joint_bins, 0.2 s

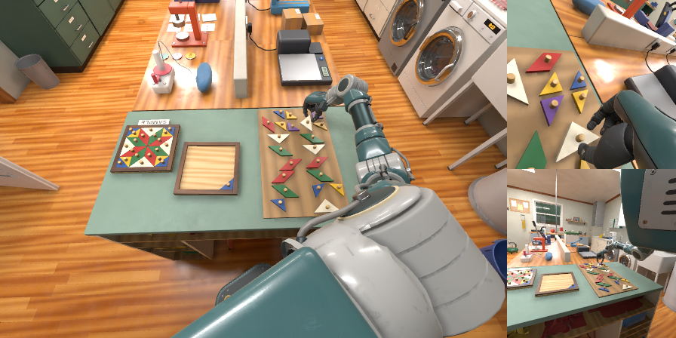R joints 15 45 15 59 61 -63 -45, 508 -559 54, -1 0 -100, 99 14 -1, 11, tips 15 28 125, 15 65 125, 7 43 75, -10 40 66, -21 39 59. Torso joints 851. Base. Head -32 60. Camera 109 -41 695, 42 -26 -87, -52 -85 0

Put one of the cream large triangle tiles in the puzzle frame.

130 126 127 121 128 132 123 28 128 130 128 128 128 128 128 128 128 128 128 128 128 128 128 128 128 128 128 128 128
